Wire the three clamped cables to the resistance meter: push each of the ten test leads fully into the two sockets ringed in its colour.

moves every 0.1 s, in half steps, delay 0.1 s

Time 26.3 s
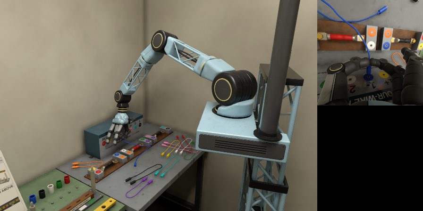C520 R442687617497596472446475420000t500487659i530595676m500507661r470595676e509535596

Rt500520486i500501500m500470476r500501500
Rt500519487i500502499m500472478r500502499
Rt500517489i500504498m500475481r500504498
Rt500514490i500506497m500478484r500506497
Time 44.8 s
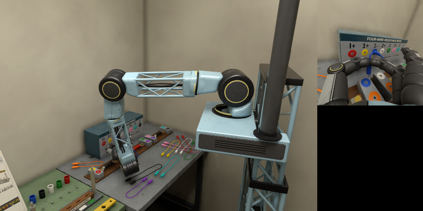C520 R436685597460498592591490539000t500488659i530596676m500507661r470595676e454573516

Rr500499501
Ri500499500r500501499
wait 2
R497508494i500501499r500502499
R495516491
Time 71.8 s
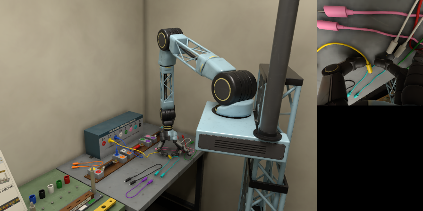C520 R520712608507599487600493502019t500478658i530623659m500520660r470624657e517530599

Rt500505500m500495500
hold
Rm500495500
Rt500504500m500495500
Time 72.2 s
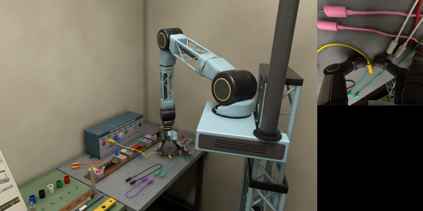C520 R520712608507599487600493501012t500481658i530622659m500516660r470624657e517530599

Rm500495500
Rt500503500m500495500
Rt500504500m500495500
Rt500504500m500495500
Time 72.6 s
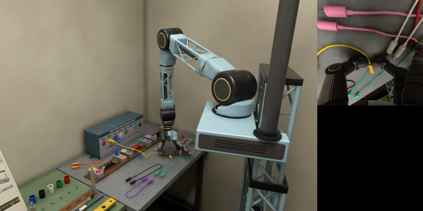C520 R520712608507599487600493501003t500484658i530622659m500511660r470624657e517530599

Rt500505500m500495500
Rt500501499m500499499
Rt500507496i500501499m500490494r500497503
R500498500t500504497i500499501m500493496r500495504
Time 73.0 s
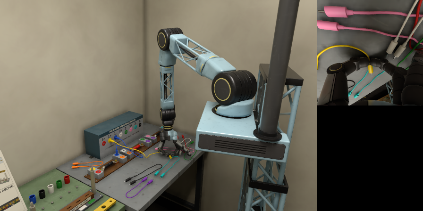C520 R520712608507599487600493501000t500486659i530622659m500509661r470624657e517530599

R500490500m500494497r500496503
R500478500m500494497
R500464500t500504497i500499500m500493496r500497502
R501458499t500505497i500499501m500492496r500496503
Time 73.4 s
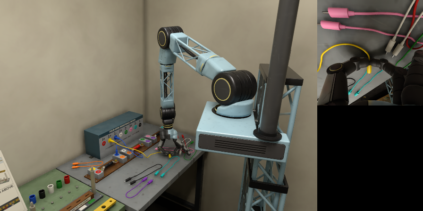C520 R520708609507599487600493501000t500487658i530621661m500508660r470620661e517528598

R500470500m500491495
Rt500506497i500496503r500497503
Ri500498501m500490494
Rt500506496m500489494r500497502
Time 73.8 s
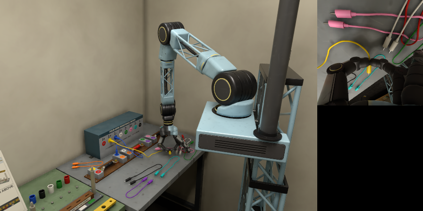C520 R520704609507599487600493501000t500487658i530618663m500508660r470616664e518522596

Rt500507496i500497502r500499501
Ri500495503m500488493r500499500
R499496499t500508495i500495504m500487492r500498501
R493472495499498501500i500497503r500499501
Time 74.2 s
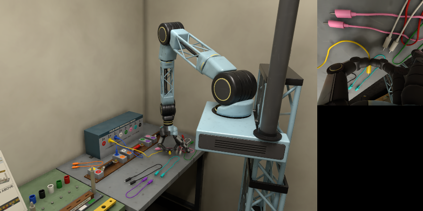C520 R520704608507599487600493502000t500487658i530614665m500508660r470614666e517522596

R479448489499494501500t500509494i500498502m500486491r500498501
R450438475499482501500
R424440461498470504500t500510494i500501499m500484490r500499501
R409442453497462506500i500500499r500498501
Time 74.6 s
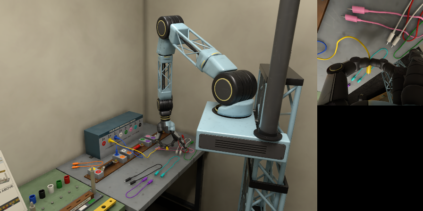C520 R515695606507599486600494508000t500487658i530612667m500508660r470611667e515514591

R409446453497458506500i500499501m500483489
R406456453497454506500t500511493i500496502m500482489r500499501
R403468450495450507500m500482488r500498501e467478454
R401478450495450507500e469490463
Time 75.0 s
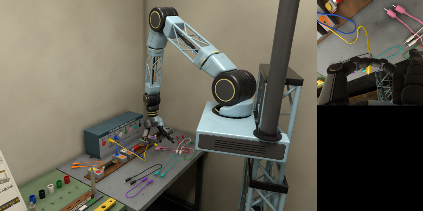C520 R493683594507599487591499542000t500487658i530610668m500508660r470611668e507505577

R403488450497452508500t500513492i500498501m500480487r500499501
R406496450503454516500r500498501
R412498450514458525500i500498501m500479486
R420498451524466535500t500514491i500498501m500478485r500499500
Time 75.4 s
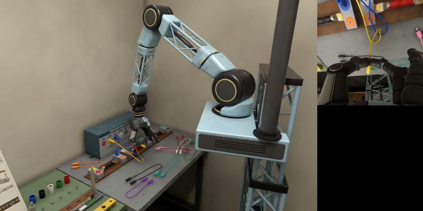C520 R473681584503599490571505571000t500487658i530607669m500508660r470608670e500503570

R427498455531472540500i500498501m500477484r500498501
R435500461533480540500
R441502464532486538500t500515490i500498502m500476483r500497502
R447502465532492538500
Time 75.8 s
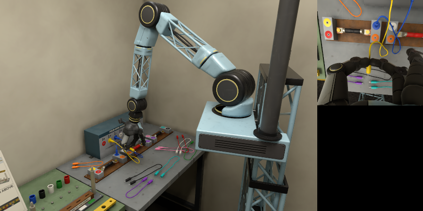C520 R459680576480598507555505583000t500487658i530606670m500508660r470606670e496500562

R448500466532498541500t500516489i500498502m500475482r500497501e445536460
R449500468530502543500e438550459
R449502468530504543500t500517489i500498501m500474481r500498501e434566463
R449502471532504541500t500517488m500473480r500499501
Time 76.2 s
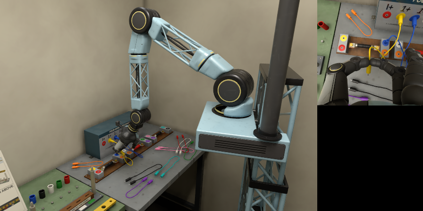C520 R445680568451582528551501586000t500487658i530604672m500508660r470602672e485507554

R446502470533504543500
R444502467532502544500t500518487i500498501m500472478r500498501
R441504467533502546500
R438502467533504546500t500519487i500497501m500471478r500497501
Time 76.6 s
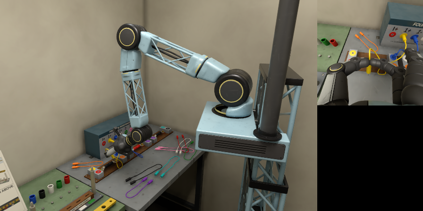C520 R432680561431557545553497585000t500488658i530602673m500508660r470601673e471524546

R432502464533504546500m500470477r500498501
R430504464530502543500t500520486i500498501m500469476r500498501
R428512471528502537500
R437520484521502529500t500521485i500498501m500468474r500498501
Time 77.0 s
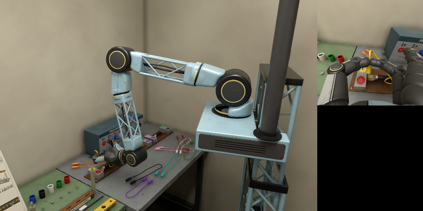C520 R417680554419523554555495583000t500488658i530599674m500508661r470598674e460548535

R455530501
R474530513504500507500t500521484i500497501m500467473r500498501e495546491
R489518512
hold
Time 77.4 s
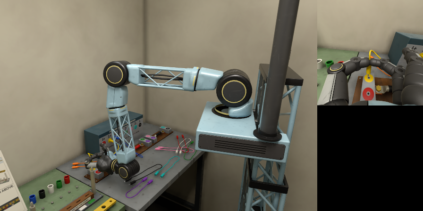C520 R408685554418511556556495583000t500488658i530597675m500508661r470597675e457563530

Rt500522484i500499501r500498501
R501498501
hold
hold
hold
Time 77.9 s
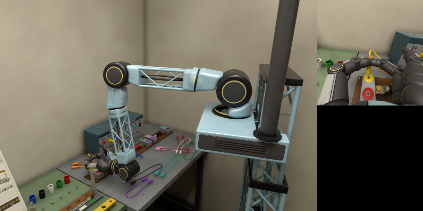C520 R408685554418511556556495583000t500488659i530595676m500508661r470595676e457564530

R500502503503500506500
R501506504506500513500
R504510504508500515500
R506510503508500515500
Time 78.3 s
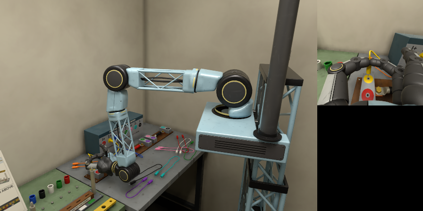C520 R408686555418505556556496583000t500488659i530595677m500508661r470595676e457568530

R503508503
R501512501
R500510500
R501510499
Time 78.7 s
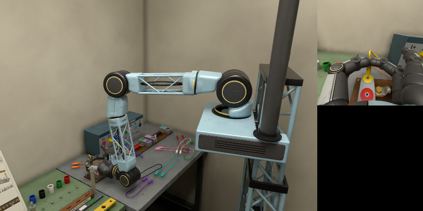C520 R409688555417499556556496582000t500488659i530595677m500508661r470595676e457575529

R500508500
R500506500
R504506499
R506504497
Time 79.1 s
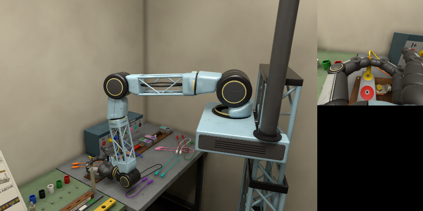C520 R409690555417499556556496582000t500488659i530595677m500508661r470595676e457577529

R509504495
R510504493
R509506495500500500500
hold
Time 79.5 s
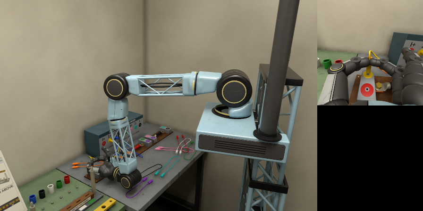C520 R410690554418498557557496582000t500488659i530595677m500508661r470595676e457577529

R506504497m500466472
hold
hold
R504510496
R504516496
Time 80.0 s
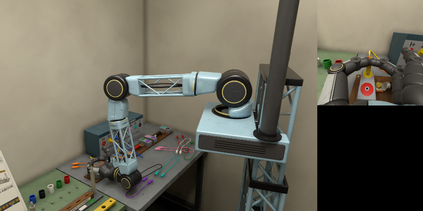C520 R410690554418498557557496582000t500488659i530595677m500508661r470595676e457578529

R504518496
R504518496
R506522497
R506522497
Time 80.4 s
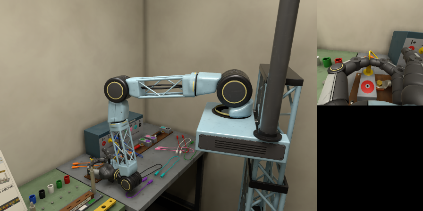C520 R410692554418497557557496582000t500488659i530595677m500508662r470595676e457581529

hold
hold
hold
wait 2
R506510497
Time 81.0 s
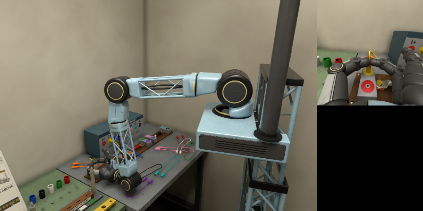C520 R410693554418497557557497582000t500488659i530595677m500508662r470595676e457581529

R506500497
R506498497t500516488i500508496m500475480r500507496
Rt500502494i500520488m500495492r500517491
Rt500491499i500521487m500511498r500523487
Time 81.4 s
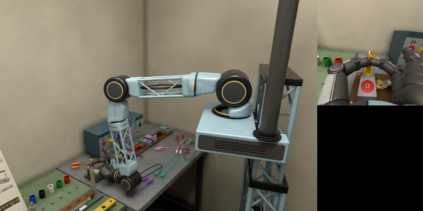C520 R410693554418498557557496582000t500488660i530599675m500508662r470598675e457580529

Rt500489499i500516489m500513498r500524484
Rt500489500i500514490m500515500r500519485
Rt500495500i500510492m500507501r500514487
Rm500502501r500505495
